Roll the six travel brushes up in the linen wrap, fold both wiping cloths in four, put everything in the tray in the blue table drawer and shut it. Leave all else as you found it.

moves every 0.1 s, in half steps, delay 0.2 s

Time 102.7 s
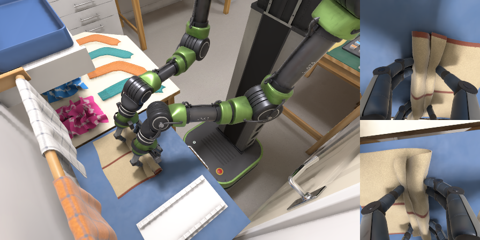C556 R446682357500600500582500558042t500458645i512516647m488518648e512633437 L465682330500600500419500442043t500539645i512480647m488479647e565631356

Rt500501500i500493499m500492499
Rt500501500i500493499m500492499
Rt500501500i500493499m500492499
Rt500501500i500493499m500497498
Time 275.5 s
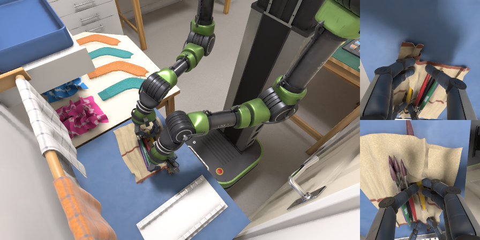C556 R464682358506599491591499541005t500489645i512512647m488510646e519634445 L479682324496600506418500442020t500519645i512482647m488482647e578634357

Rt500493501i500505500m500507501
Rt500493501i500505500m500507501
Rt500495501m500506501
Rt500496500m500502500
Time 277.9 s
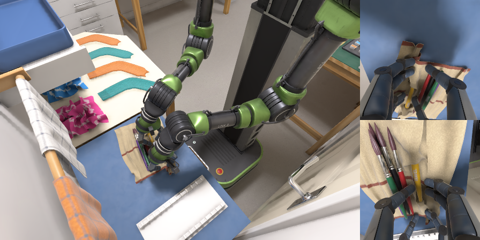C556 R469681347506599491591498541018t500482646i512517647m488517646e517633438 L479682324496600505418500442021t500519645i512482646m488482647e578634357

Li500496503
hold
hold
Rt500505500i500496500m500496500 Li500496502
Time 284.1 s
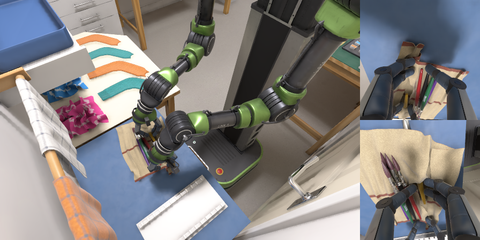C556 R464680358506599491591498541015t500484645i512517646m488515646e519634445 L479682324496600506418500442021t500519645i512482647m488482647e578634357

R481486543505498503500
R479492547505498503500
R481496548505498503500
R481500548505500503500
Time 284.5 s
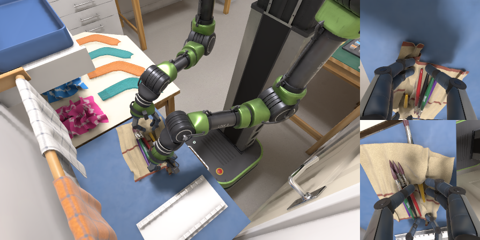C556 R462675363505600493591499541021t500481646i512519647m488518647e520634447 L479682324496600506418500442021t500519645i512482647m488482647e578634357

R479500547505500503500
R479500547505500503500 Li500496503
R479498547505500503500
R479498547505498503500
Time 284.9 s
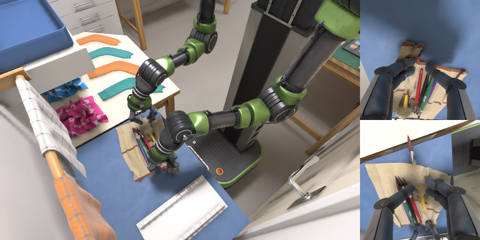C556 R458675371503600495591499542021t500481646i512519647m488518647e522634450 L479682324496600506418500442021t500519645i512482646m488482647e578634357

R480498545505498503500
R483500542
R486500534503500502500 Li500496502
R490500525
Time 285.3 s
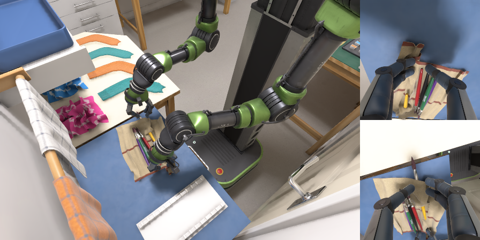C556 R454675380501600498590500543021t500481646i512519647m488518647e525634453 L479682324496600505418500442020t500519645i512482647m488482647e578634357

R495500514
R498500506502500501500
Li500495501
hold
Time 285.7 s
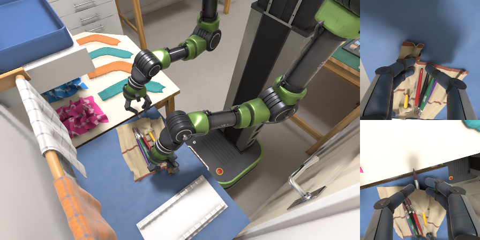C556 R452675385500600499590500543021t500481646i512519647m488518647e526634454 L479682324496600505418500442020t500519645i512482647m488482647e578634357

hold
R503498500
Li500496502
R501500498
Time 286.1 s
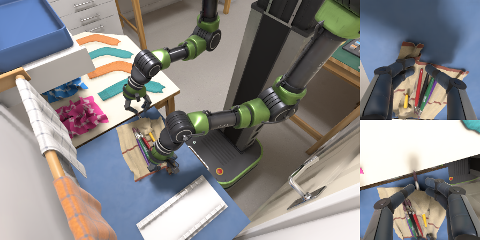C556 R452675385500600500590500543021t500481646i512519647m488518647e526634454 L479682324496600506418500442021t500519645i512482646m488482647e578634357

R500504497500496500500
R496510495500494500500
R493518493500490500500
R494524491500490500500 Li500496503
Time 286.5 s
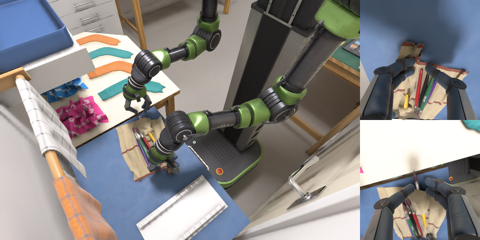C556 R452675385500600500590500543021t500481646i512519647m488518647e526634454 L479682324496600505418500442021t500519645i512482646m488482647e578634357

R496528492500492500500
R498528496
R500524500
R502516501
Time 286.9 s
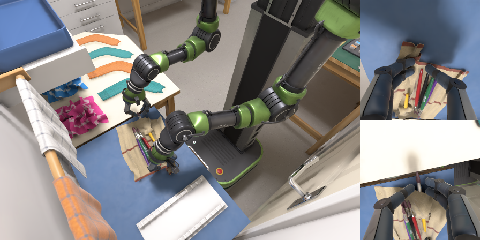C556 R451679383500600500587500548021t500481646i512519647m488518647e525634453 L479682324496600506418500442021t500519645i512482647m488482647e578634357

hold
hold
hold
Rt500505500i500495500m500496500
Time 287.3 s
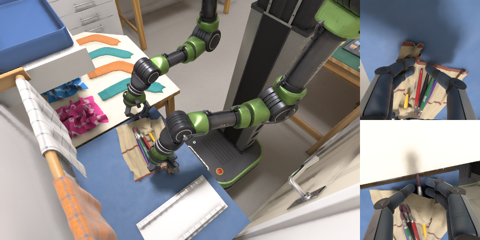C556 R451683383500600500587500549021t500481646i512519647m488518647e526634453 L479682324496600505418500442021t500519645i512482647m488482647e578634357

Rt500506500m500495500
Ri500495500m500495500
Rt500506500i500494500m500495500 Li500496502
Rt500506500i500495500m500495500
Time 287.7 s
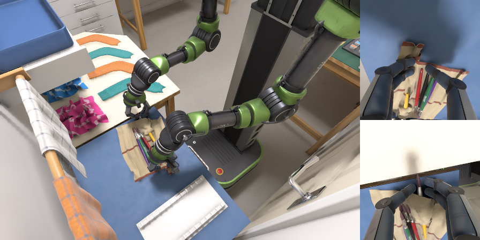C556 R451683383500600500587500549013t500485646i512515647m488515647e526634453 L479682324496600505418500442021t500519645i512482647m488482647e578634357

Rt500506500i500494500m500495500
Rt500506500i500494500m500494500
Rt500500499i500494500m500499500
Rt500506497i500496498m500495498
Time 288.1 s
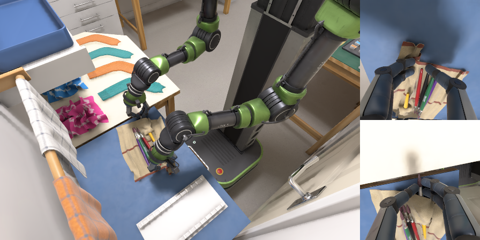C556 R451683383500600500587500549003t500490646i512510647m488511647e526634453 L479682324496600505418500442021t500519645i512482647m488482647e578634357

Rt500507496m500495497
Rt500508497i500497498m500494498
hold
Rt500503500i500497499
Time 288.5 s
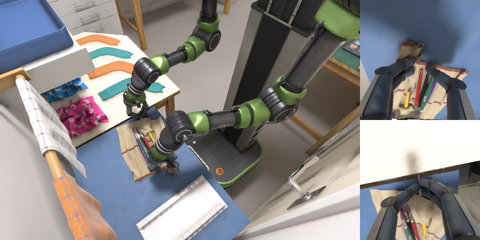C556 R451682383500600500587500549000t500493645i512507646m488508647e526634453 L479682324496600505418500442021t500519645i512482647m488482647e578634357

Rt500503499
hold
hold
hold
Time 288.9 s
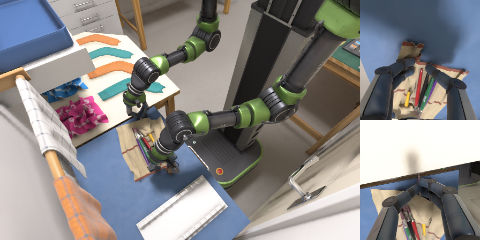C556 R451682383500600500587500549000t500495644i512506646m488507647e526634453 L479682324496600505418500442021t500519645i512482647m488482647e578634357

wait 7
L504508498i500495501
L505508496500498500500
R502504501 L509508491
R500504503 L511508488498500499500i500496502
L513506485
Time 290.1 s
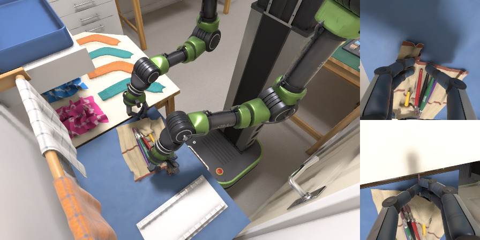C556 R450682383500600500587500549000t500495644i512506646m488507647e526634453 L479682324496600506418500442021t500519645i512482646m488482647e577634357

R499504504 L514506483497500498500
L514506483
R498504506 L514506483i500497502
L514506483498500499500
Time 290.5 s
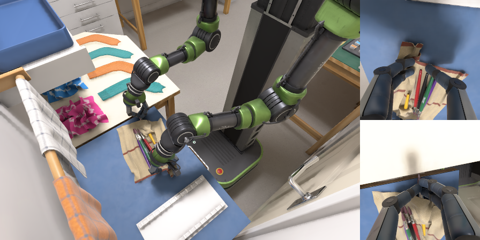C556 R450682383500600500587500549000t500495644i512506646m488507646e526634453 L480682322497600505419500442021t500519645i512481646m488482647e578634357

R500504507 L513506482497502498500
L512506484
R500504507 L512506484
L514506483497500500500i500497502m500501500
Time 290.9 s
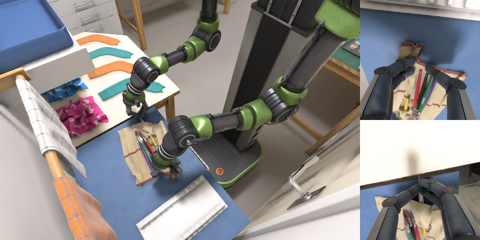C556 R450682384500600500587500549000t500495644i512506646m488507646e526634453 L482682318498600503419500442021t500519645i512482646m488482647e578634357

R500504507 L514504483
L514504483497500498500
R498504506 L513504482497500498500
L512506484
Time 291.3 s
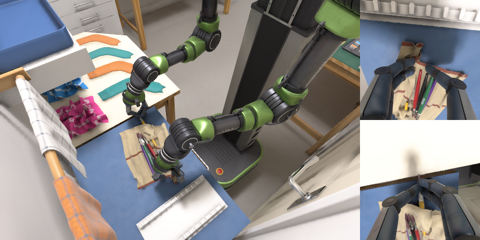C556 R450682384500600500587500549000t500495644i512506646m488507646e526634454 L484682315498600502419500442020t500519645i512482646m488482647e579634357

R499504504 L510504485498500499500i500497502
R501504506 L509504487498500499500
L507504490
L506506495m500499500
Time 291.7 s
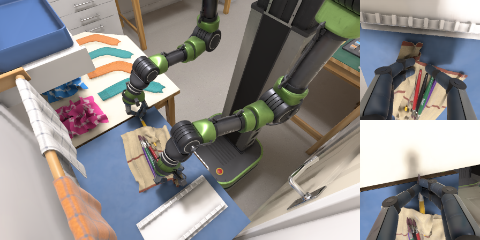C556 R449682385500600500587500549000t500495644i512506646m488507646e526634454 L486682313500600501419500442020t500519645i512482647m488483647e579634357

hold
hold
Li500497501
hold
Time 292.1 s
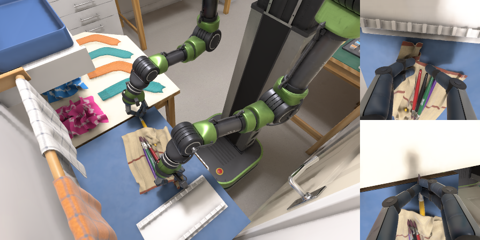C556 R449682385500600500587500549000t500495644i512506646m488507646e526634454 L486682311500600500419500442020t500519645i512482647m488482647e579634357

hold
R503502502
R503498502
R502494501500502500500
R502490501
R503488500500502500500t500504498i500497498m500497498 Li500497501
R503490500t500503499i500497499
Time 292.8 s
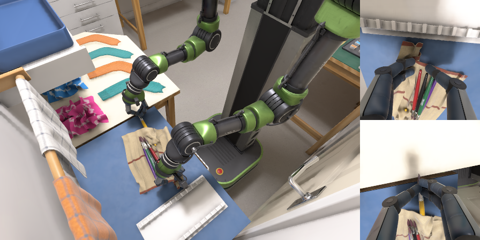C556 R449682385500600500588500548000t500496644i512506646m488506646e526634454 L486682311500600500419500442020t500519645i512482647m488482646e579634357

Rt500504499i500497499m500497499
R500496500t500505499i500496499m500497499
Rt500505497m500496498
Rt500506497i500494498m500494498
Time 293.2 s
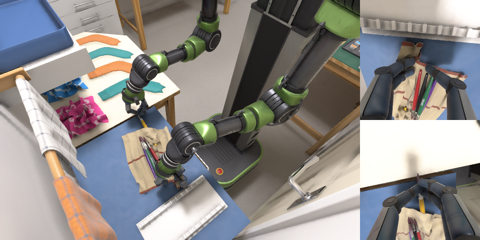C556 R449680385500600500588500548000t500497644i512505646m488506646e526634454 L486682311500600500419500442020t500519645i512482647m488482646e579634357

Rt500507496i500493497m500494497 Lm500500501
Rt500507497i500494497
R505498496t500501499i500499499m500499499
R506496492t500489501i500509500m500509500
R510494485t500482502i500515501m500515501 Lm500499500
R512492479t500483502i500515501m500514501
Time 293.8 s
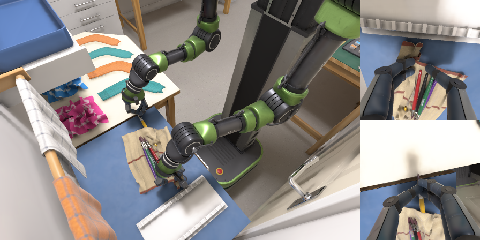C556 R449680385500600500588500548000t500497644i512505646m488505645e526634454 L486682311500600500419500442020t500519645i512482647m488483647e579634357

R516492474i500510501
R518492471
R518496471
R519500470 Lm500499500
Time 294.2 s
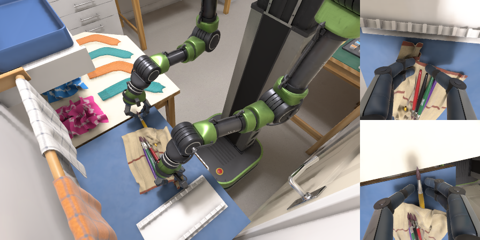C556 R452679381500600500588500548023t500479645i512520647m488519646e525634453 L486682311500600500419500442020t500519645i512482647m488482647e579634357

R519502470
R517506473
R514514480
R508520489
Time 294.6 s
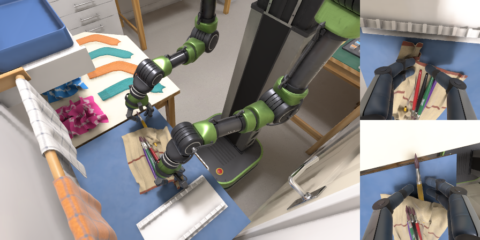C556 R455679375500600500588500548025t500479646i512521647m488520646e523634451 L486682311500600500419500442020t500519645i512482647m488482647e579634357

R503520495
R501516498
hold
hold
